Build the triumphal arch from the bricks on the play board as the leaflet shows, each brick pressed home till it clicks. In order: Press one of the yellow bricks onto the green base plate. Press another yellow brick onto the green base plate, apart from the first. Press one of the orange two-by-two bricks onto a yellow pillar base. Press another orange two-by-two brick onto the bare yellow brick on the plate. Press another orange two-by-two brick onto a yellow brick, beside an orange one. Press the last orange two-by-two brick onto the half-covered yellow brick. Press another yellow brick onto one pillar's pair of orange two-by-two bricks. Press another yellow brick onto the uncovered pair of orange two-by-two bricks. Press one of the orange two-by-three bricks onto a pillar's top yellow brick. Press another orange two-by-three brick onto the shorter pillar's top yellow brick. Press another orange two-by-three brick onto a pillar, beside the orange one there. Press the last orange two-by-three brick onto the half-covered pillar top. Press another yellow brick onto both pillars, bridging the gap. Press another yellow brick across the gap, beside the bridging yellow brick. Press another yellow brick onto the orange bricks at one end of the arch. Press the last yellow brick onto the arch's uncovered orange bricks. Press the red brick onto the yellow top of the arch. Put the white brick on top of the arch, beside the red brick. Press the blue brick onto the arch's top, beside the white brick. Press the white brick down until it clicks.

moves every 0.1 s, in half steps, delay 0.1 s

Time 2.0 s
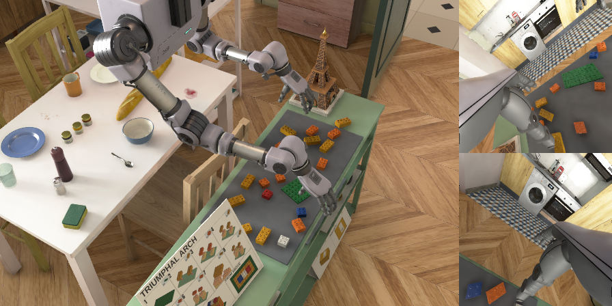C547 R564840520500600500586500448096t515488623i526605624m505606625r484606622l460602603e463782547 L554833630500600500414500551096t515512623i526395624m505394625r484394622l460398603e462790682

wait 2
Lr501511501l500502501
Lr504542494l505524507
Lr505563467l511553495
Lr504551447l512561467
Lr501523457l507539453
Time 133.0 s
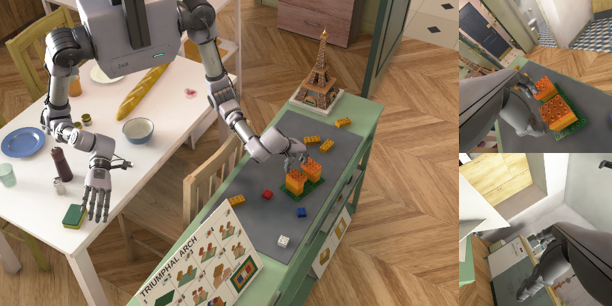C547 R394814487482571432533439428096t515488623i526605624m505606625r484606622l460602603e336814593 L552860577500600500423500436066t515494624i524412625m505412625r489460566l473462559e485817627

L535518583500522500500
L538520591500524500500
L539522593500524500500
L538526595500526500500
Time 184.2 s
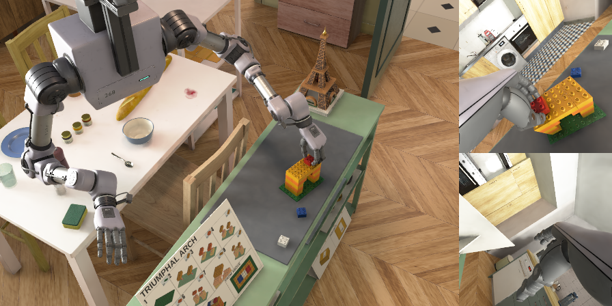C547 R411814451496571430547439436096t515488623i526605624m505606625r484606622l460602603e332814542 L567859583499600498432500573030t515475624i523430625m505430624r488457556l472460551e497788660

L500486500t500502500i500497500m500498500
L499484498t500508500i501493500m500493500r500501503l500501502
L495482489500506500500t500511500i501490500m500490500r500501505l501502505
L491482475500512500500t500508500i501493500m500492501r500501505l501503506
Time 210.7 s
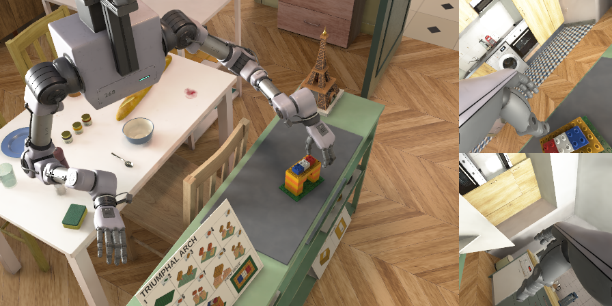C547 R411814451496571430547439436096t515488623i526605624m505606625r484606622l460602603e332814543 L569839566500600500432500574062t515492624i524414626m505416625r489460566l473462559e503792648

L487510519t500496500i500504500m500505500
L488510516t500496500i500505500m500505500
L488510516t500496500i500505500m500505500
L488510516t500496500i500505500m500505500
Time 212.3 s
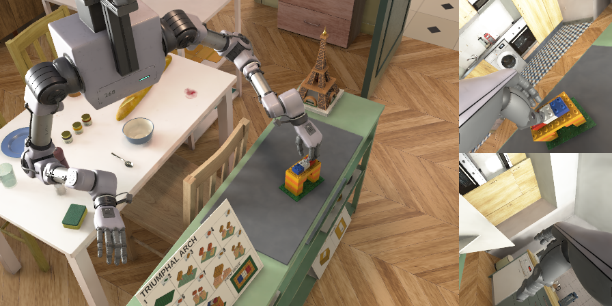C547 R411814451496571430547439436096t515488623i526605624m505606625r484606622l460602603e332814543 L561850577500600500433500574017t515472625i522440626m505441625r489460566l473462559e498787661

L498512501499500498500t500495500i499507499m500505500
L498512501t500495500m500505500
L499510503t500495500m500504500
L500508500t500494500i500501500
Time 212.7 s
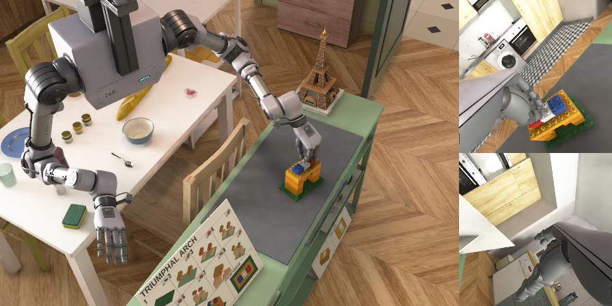C547 R411814451496571430547439436096t515488623i526605624m505606625r484606622l460602603e332814543 L561852577500600500432500574003t515466625i521448625m505447626r489460566l473462559e496789660

L500510500t500494500
L500514500t500494500
L499514503501500502500t500494498i500503499m500503499
L497514503t502481492i499510496m500509495r500500498l500500498
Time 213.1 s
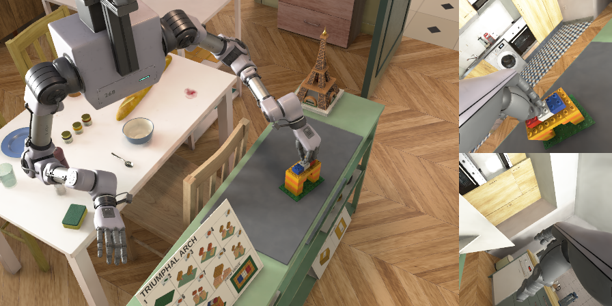C547 R411814451496571430547439436096t515488623i526605624m505606625r484606622l460602603e332814543 L561855577500600500432500574000t515460625i521448626m505449626r489460566l473462559e494791659

L494522507503498503500t504471485i499516493m500514492r500500497
L491530510t507459474i498522488m500519487l500500497
L489536514504498505500t507461475m500517488r500500497
L488542516r500500497l500500498
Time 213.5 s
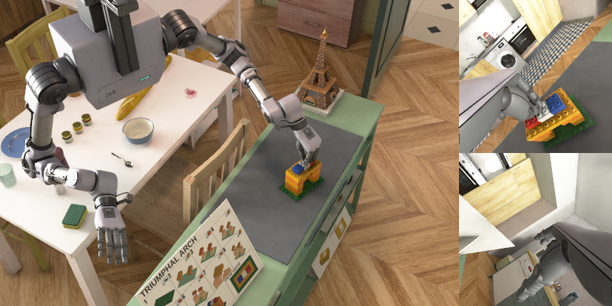C547 R411814451496571430547439436096t515488623i526605624m505606625r484606622l460602603e332814543 L561855577500600500432500574000t513456623i520452624m505454623r489460563l473462557e494792658

Lt508462476l500500498
L486536517t507466481i499516492m500513491r500500497l500500498
L489520514504500500500t507468482i499514493m500512492l500499498
L494504507502500499500t506472485i499512494m500510493r500499497l500499498
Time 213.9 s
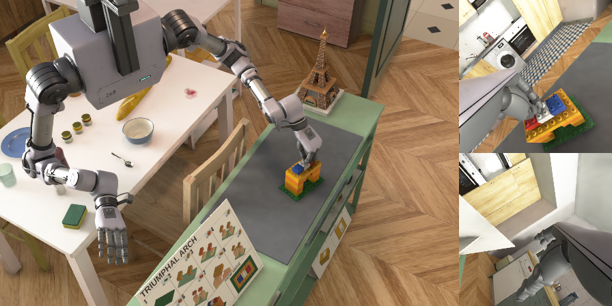C547 R412814451496571430546439436096t515488623i526605624m505606625r484606622l460602603e332814543 L561855577499600499432500574000t513457623i520453624m505454623r489460560l473462555e494792658

L497496503501500497500t504480490i499509496m500506496r500499497l500499498
L499492503t503480490l500499498
L500488500t501489494i499506497m500502498r500499497l500499498
L500488500t500498498i500502499m500499501l500499498
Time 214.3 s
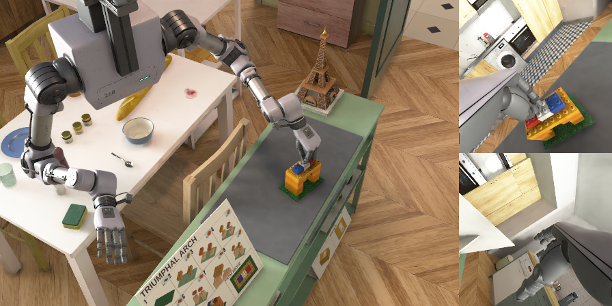C547 R411814451496571430547439436096t515488623i526605624m505606625r484606622l460602603e332814542 L561854578500600500432500574000t514456623i521449625m505453624r488459557l473461552e495791659

L500494500t500502499i500499500m500497502r500499499
Lr500499502l500500501
Lr500500503l500501502
Li500501500r500501504l500501503
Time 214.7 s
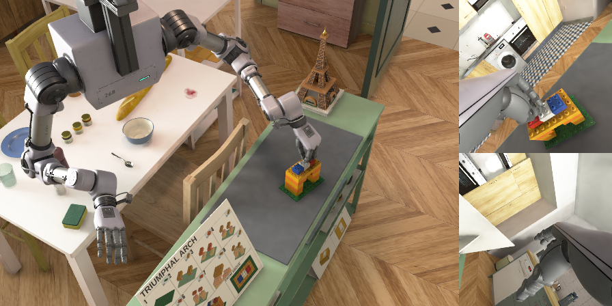C547 R411814451496571430547439436096t515488623i526605624m505606625r484606622l460602603e332814543 L561853577501600500433500574000t514459622i521448625m505450625r488458555l472460550e496789660

L500500500m500499500
L500496500t500510502i501490502m500489502r500501503l500501503
L502490499t500529503i502473503m500473503r500501505l500501504
L507478497t500541502i504459501m500459501r500501506l500501505
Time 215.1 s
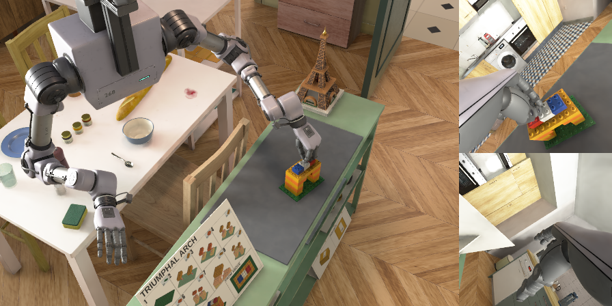C547 R411814451496571430547439436096t515488623i526605624m505606625r484606622l460602603e332814543 L561853577501600500433500574000t514460622i521446626m505447626r488459559l473461554e496789660

L516466491t500534500i503469499m500468499r500501505l500501504
L528450483t500519498i502482497m500481497l500500503
L538444477t501506499
L544440472
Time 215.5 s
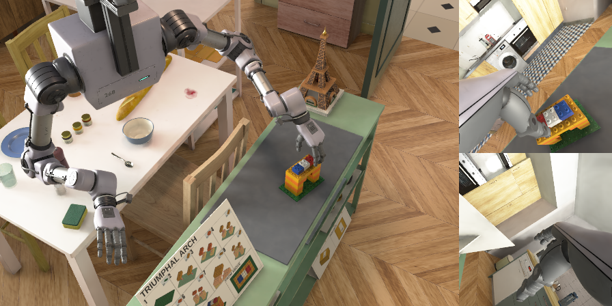C547 R411814451496571430547439436096t515488623i526605624m505606625r484606622l460602603e332814543 L564846576501600500433500574078t514500624i525408627m505407627r489460566l473463559e501785660

L546442471
L545450474
L538462477t500499501i500501500m500501500
L528482483
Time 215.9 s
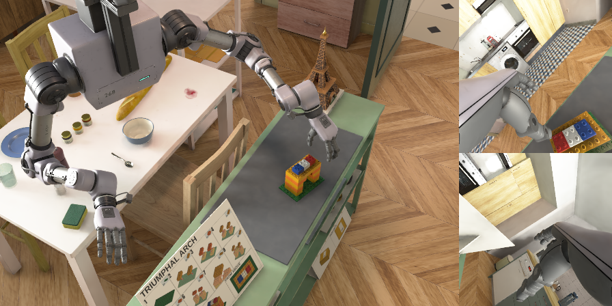C547 R411814451496571430547439436096t515488623i526605624m505606625r484606622l460602603e332814543 L574834570500600500433500574082t515502624i525405626m505405626r489460566l473462560e508783654

L519500489t500499500
hold
L501504497500500500500
L500502500
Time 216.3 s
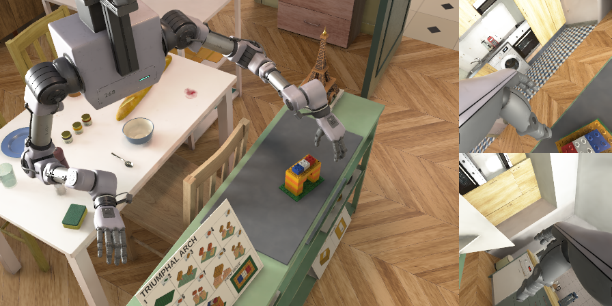C547 R411814451496571430547439436096t515488623i526605624m505606625r484606622l460602603e332814543 L578832567500600500433500574080t515500624i525406626m505406626r489460566l473462560e509786648

hold
hold
hold
hold
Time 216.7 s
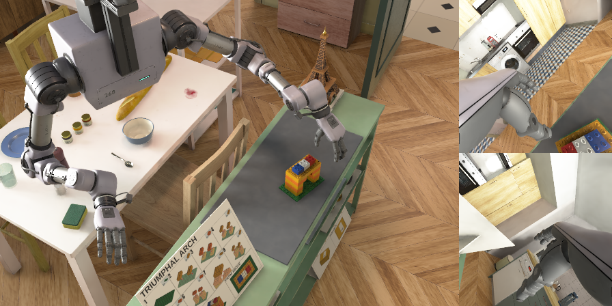C547 R411814451496571430547439436096t515488623i526605624m505606625r484606622l460602603e332814543 L578832567500600500433500574080t515500624i525406626m505406626r489460566l473462560e509786648

hold
hold
hold
hold
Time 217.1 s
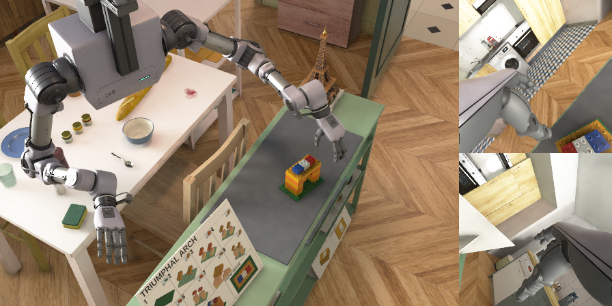C547 R411814451496571430547439436096t515488623i526605624m505606625r484606622l460602603e332814543 L578832567500600500433500574080t515500624i525406626m505406626r489460566l473462560e509786648

done
